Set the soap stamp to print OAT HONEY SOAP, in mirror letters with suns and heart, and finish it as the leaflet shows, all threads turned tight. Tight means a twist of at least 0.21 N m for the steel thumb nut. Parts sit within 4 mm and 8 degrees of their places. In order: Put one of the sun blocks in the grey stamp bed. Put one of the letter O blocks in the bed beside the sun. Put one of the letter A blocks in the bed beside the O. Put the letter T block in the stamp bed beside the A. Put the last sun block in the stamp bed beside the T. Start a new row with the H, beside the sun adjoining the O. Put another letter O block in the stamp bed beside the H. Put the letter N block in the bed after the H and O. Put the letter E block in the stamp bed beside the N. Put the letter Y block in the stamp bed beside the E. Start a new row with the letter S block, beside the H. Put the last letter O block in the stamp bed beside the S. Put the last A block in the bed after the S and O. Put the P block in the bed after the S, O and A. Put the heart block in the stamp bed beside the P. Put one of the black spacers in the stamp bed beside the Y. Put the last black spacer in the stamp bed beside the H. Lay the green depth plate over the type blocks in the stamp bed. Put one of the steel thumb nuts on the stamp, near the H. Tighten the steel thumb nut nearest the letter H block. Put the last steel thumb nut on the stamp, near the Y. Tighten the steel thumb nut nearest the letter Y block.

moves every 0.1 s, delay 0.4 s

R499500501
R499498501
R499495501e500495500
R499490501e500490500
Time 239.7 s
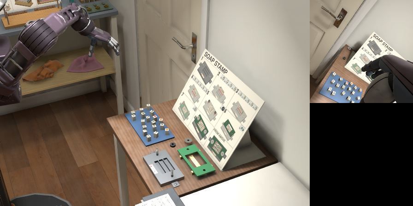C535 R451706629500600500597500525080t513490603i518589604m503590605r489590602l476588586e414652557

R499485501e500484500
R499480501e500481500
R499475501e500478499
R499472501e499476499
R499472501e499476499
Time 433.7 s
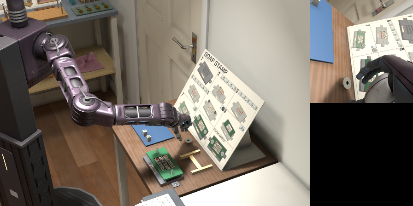C535 R524769584529596500526493596037t513515605i520565605m505565605r492534555l482533550e444714549

hold
R499500501500500500500
R499499501
hold
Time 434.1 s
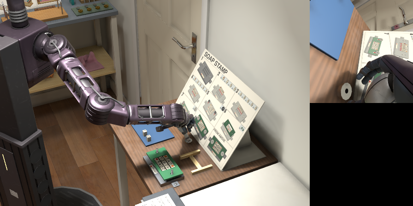C535 R529776591536593500502500600038t513514605i520565605m505565605r492534555l482533551e453718555

R500504501
R500510501
R500513501
R500511500
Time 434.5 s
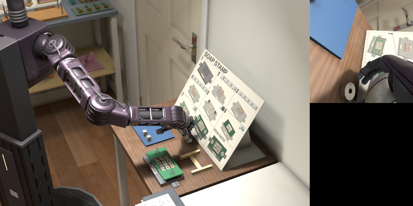C535 R529779592538593500500500600038t513514605i520565605m505565605r492534555l482533550e453719556

R499506501
R499502501
hold
hold
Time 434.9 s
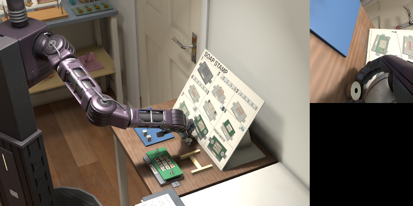C535 R529783592538593500500500600038t513514605i520565605m505565605r492534555l482533550e454720557

Rt500505500i501495500m500495500
hold
Rt500505500m500495500
Rt500505500i500494500m500495500
Rt500505500m500495500
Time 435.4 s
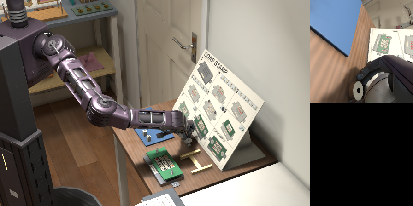C535 R529784592538593500500500600038t513514605i519564605m505565605r492534555l482533550e454721557

Rt500505500i500494500m500495500
Rt500500499i500493500m500499500
Ri500493499
Ri500492499
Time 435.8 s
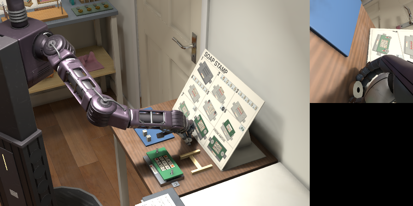C535 R529784592538593500500500600027t513520605i520562606m505558605r492534555l482533550e454721557

Ri500492499
Rt500507499i500496499m500496499
Rt501514497i499493498m500493498r500500498l500500498
Rt502520495i499491497m500491497l501500498
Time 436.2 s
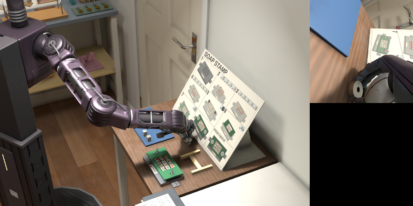C535 R529783592538593500500500600025t513519604i520558606m505557606r492534555l482533550e454721557

Rt502518495i499490497r500500497
Ri499489497l501501498
Rr500500498
R499496500r500500498l500500498
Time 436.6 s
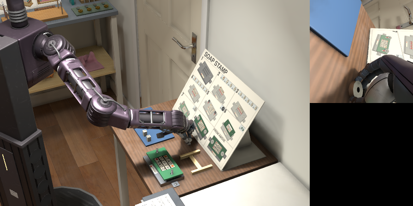C535 R529784592538593500500500600022t513521604i520556606m505555605r492534554l482533549e454721557

R499486500
R498473496500504501500t501515496i499491497m500493497r499500498l500500498
R494464488500508501500t501512497i499492498m500495498r499500498
R490465475500514501500r500500498l500500498
R486473461500518501500t502514497m499494498r500501498l500501498
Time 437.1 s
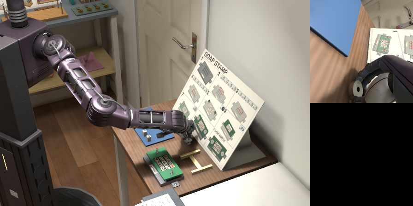C535 R529783591538593500500500600021t513522604i520556606m505555605r492534551l483534546e454721557

R484484451500522501500t502516495i498491497m499493497
R482493448500524501500t502518495i498490497m499492497
R482498447500525501500r500501499
R482499447500524500500
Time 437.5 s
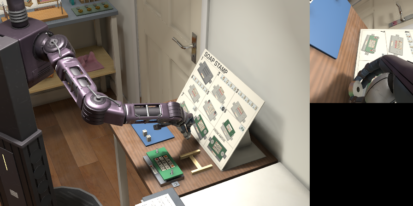C535 R527772586536593496510500600021t513521604i521556606m506555605r492533549l482534544e449715552

R482499448499522499500t502515496i499491498m500494498r500501499
R483499451499518498500t501512497i499492498m501495498r500501500
R486502461499513499500
R491508473499508499500m500495498
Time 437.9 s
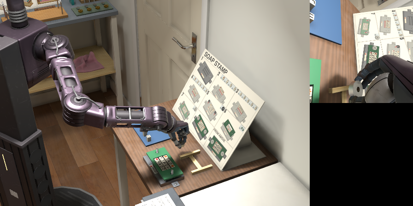C535 R520767566532594486541500591021t513521604i520556605m505554605r492535547l482535543e435711545

R495509485499504500500
R498505495
hold
hold
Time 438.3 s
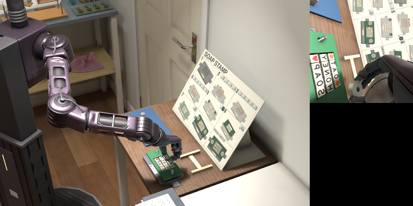C535 R513767546529593477562500578021t513521604i520556606m505554605r492536547l482535543e424710542

hold
R500500501
R500501500
R500502500501500501500
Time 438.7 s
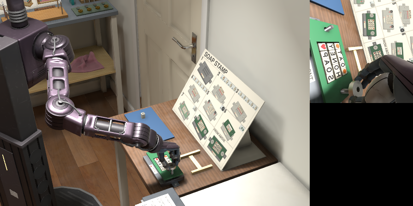C535 R512770542528593476565500576021t513521604i520556606m505554605r492536547l482535543e423711542

R500502500
R500502501501500500500
hold
R500501502
R500501502
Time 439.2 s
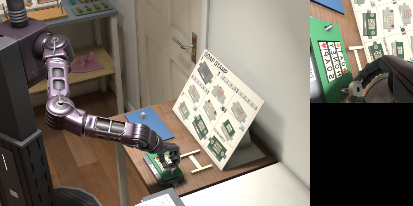C535 R512771541527593476565500576021t513521604i520556606m505554605r492536547l482535543e423712542

R500501502
R499501501
R499501501
R499502501
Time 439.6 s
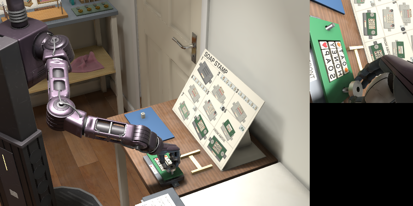C535 R512771541527593477565499576021t513521604i520556606m505554605r492536547l482535543e423713543

R499504501
R499505501
R499505502
hold
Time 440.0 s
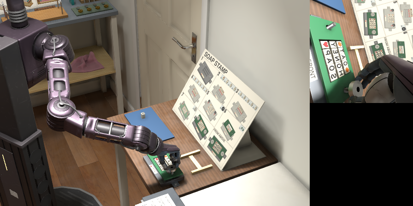C535 R512772541528593477565499576021t513521604i520556606m505554605r492536547l482535543e423713543

hold
Rt502514497
R499499501t502513497
hold
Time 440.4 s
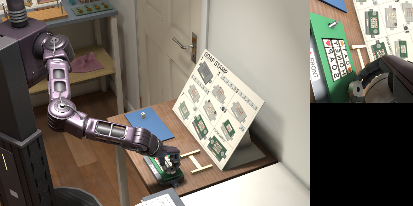C535 R512774541528593477565499576021t513521604i520556606m505555605r492536547l482535543e424715543

Rt501507498i499496499m500497499
Rt499500500i500499500m500499500
Rt500498500i500502500m500502500
Rt500496500i500504500m500504500
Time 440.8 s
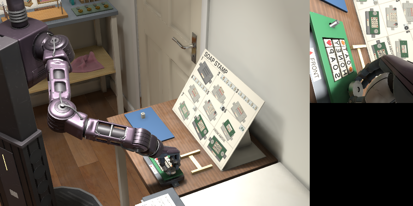C535 R512775541528593477565499576021t512521604i520556606m505555605r492536547l482535543e424715543

Rt500490500i500511500m500511500r500500501l500500501
Rt500480500i500521499m500524499r500499504l500499504
Rt500484500i500517499m500518500r500499503
Ri500509499r500499505l500499502
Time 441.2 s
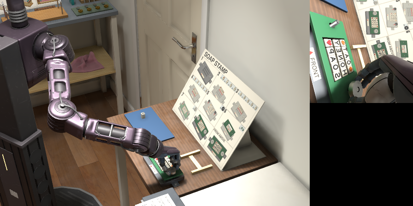C535 R512775541527593477565499576024t512520604i520558606m505556606r492536547l482535543e424715543

Rr500499504l501498503
Rr500499504
R501500503501500502500
R503500504504500505500l500500501
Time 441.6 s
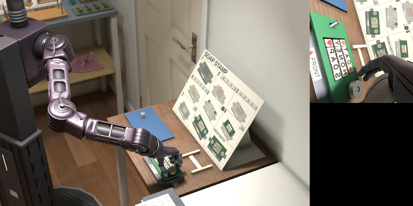C535 R512775541527593477565499576059t512504605i520576605m505576605r492535550l482534546e424715543

R505501505507500509500
R507501506509500512500l500501501
R509501508511500514500
R510502510513500516500
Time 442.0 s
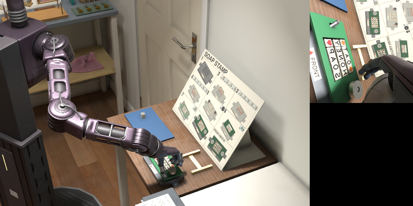C535 R512775541527594477565500576064t512501604i520578605m505578605r492534555l483532549e424715543

R507501511511500514500
R502499512
R498499513
R498499514t502506501e498496498
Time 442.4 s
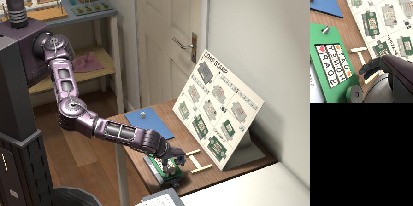C535 R514775543513599490565500576064t512501604i520578605m505578605r492534555l482532550e434715546

R503499515t503508501
R508499513t502509501
R511499509t499511501
R512499504t495511501
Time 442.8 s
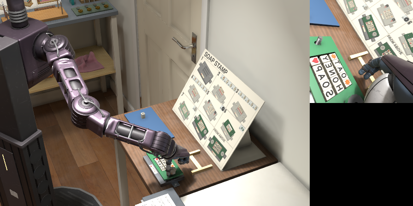C535 R515776547500600500565500576070t511495604i520578605m505578605r492534555l482533550e441715548

R512499500t492510501
R511500495
R508500491t488503500
R503500490t488498499
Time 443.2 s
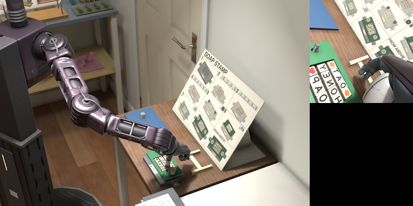C535 R517776551500600500565500576067t520498604i520578605m505578605r492534555l482533550e443714549

R498500490t490495499
R494500490499500500500t493492499
R491500491t496490499
R488500494t500488499
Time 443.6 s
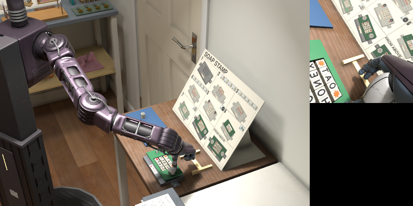C535 R522776550500600500565500576055t516510605i520578605m505578605r492534555l482533550e448715552

R487500498t503488499
R487500503t506490500
R489500507t509493500
R492499511t511497501
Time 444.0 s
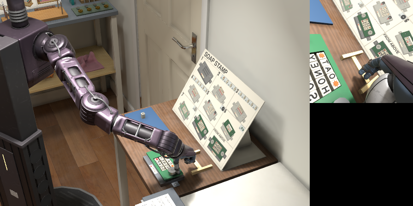C535 R521776546500600500565500576056t505509604i520578605m505578605r492534555l482533550e448715552

R496499513t511500501
R500499513t510503501
R505499512t506506501
R509499510t502507501
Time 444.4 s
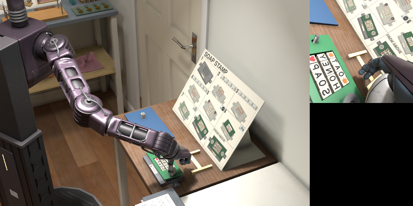C535 R517776546500600500565500576068t504497603i520578605m505578605r492534555l482533550e443715549

R511500506t499508501
R511500502t495508501
R511500498t494508501
R509500493t492507501
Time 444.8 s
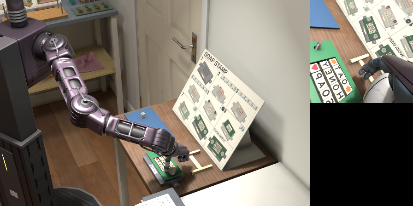C535 R516776550500600500565501576071t518494604i520578605m505578605r492534555l482533550e442714548

R506500490t488504501
R501500488t486499500
R496501488t486494500
R492501489t485490498
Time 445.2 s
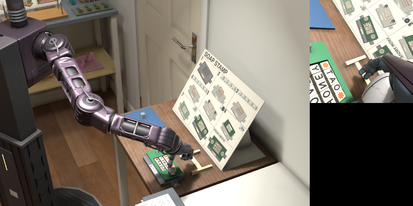C535 R519776551500600500566500575066t525499604i520578605m505578605r492534555l482533550e446715551

R488501492t489486498
R486500496t495485498
R487500501t501487499
R489499505t504492500
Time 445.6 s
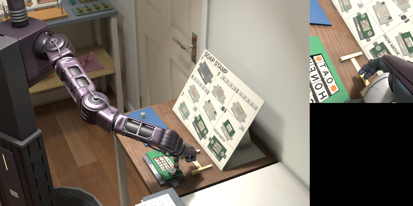C535 R522776548500600500565500576052t514513605i520578605m505578605r492534555l482533550e449715552

R492500509t506496500
R495500511t507499501
R499499513t507502501
R503499513t508505502e504496500
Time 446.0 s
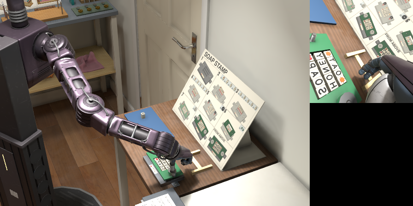C535 R518776545500600499565500576066t503499603i520578605m505578605r492534555l482533550e445715550

R507499512t507508502e508498503
R511499509t503510501
R513499505t499512501
R513500500t494512501
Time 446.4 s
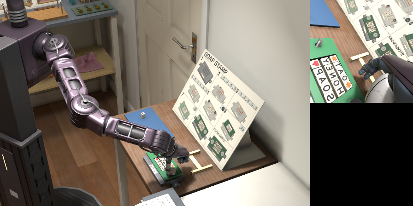C535 R515776548500600499565501576073t508492603i520578605m505578605r492534555l482533550e441715548

R511500495t490510501
R508500491
R504501489t484502500
R499501488t486496500
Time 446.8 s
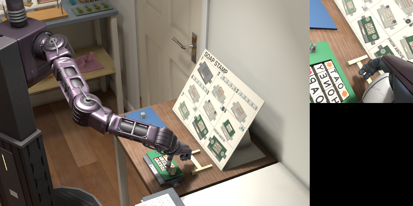C535 R518776551500600500566501575068t523497604i520578605m505578605r492534555l482533550e444714549

R493500489t488492499
R490500492t492489499
R488500496t497488499
R487500500t502488499
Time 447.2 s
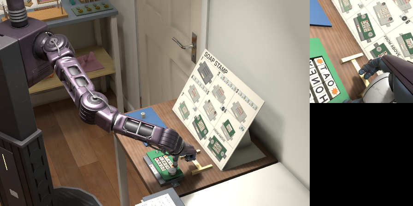C535 R522776549500600500566500575054t518511605i520578605m505578605r492534555l482533550e449715552

R488499504t505492500
R490499508t507495500
R494499511t508499501
R498499513t508501501
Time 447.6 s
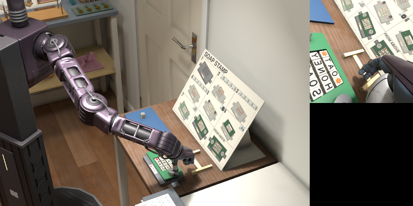C535 R519776545500600499565500576060t504505604i520578605m505578605r492534555l482533550e447715551

R502499513t508504501
R506499513t506507501
R510499510t503508501
R512499506t499509501
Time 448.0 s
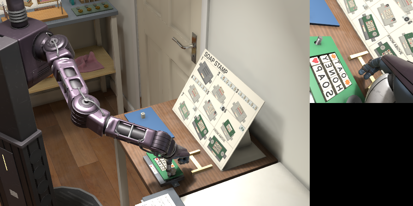C535 R515776547500600499565501576070t507495603i520578605m505578605r492534555l482533550e442715548

R512499501t495508501
R512500497t493508501
R510500493t488508501
R507500490t484505501
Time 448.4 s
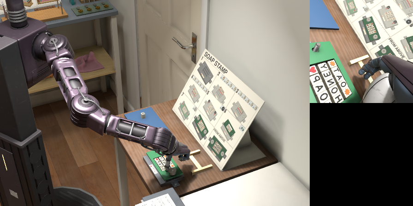C535 R517776551500600499565501576069t520496604i520578605m505578605r492534555l482533550e442714549

R502501488t482500500
R496501488t484494499
R491501490t488491499
R488500493t493488499
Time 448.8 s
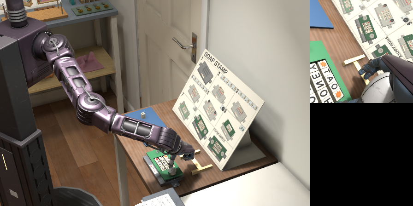C535 R521776551500600500566500575059t527506604i520578605m505578605r492534555l482533550e447715551

R487499498t498488499
R488499503t502491499
R490499507t505495500
R493499510t507497500e492496495
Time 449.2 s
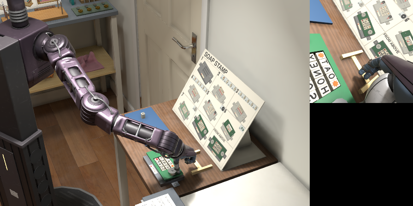C535 R521776546500600500566500576054t506511604i520578605m505578605r492534555l482533550e448715552

R495499510t508500501
Rt510503501
Rt510505501
R501499504t507507501
